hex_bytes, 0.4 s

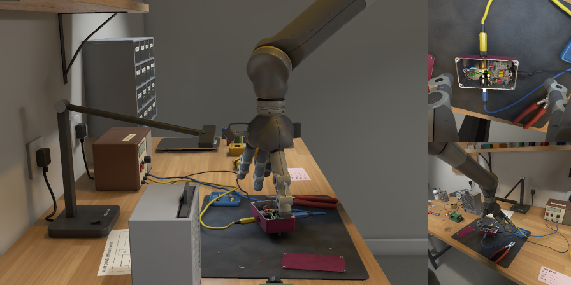R 114 355 1043, 0 100 -1, -22 1 98, 152, tips 0 -92 176, 30 124 157, 0 90 178, -30 125 157. Camera 1289, 0 22 97, 100 2 0

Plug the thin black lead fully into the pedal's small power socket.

6719FE68A800800800000800800800800800800800800800800800800
